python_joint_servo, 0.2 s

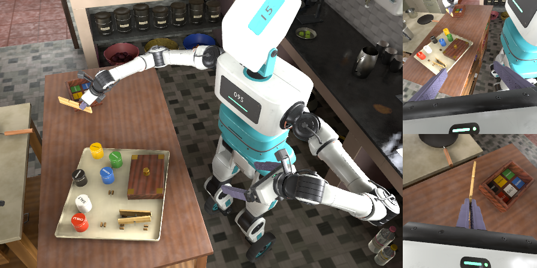R joints 37 64 -31 91 -147 89 73, 522 -596 110, 30 -53 -79, -87 -49 0, 5. L joints 43 79 -12 114 -45 89 -45, 340 234 337, 3 -76 -65, -100 -3 0, 128. Torso joints 393. Base. Camera 819 601 1164, -44 -52 -74, -79 62 3
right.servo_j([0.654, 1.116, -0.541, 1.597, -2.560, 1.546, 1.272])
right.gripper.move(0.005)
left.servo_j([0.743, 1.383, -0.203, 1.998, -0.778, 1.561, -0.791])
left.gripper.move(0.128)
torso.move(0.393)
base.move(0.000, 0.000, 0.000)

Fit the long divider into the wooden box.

right.servo_j([0.696, 1.088, -0.545, 1.499, -2.605, 1.606, 1.329])
right.gripper.move(0.000)
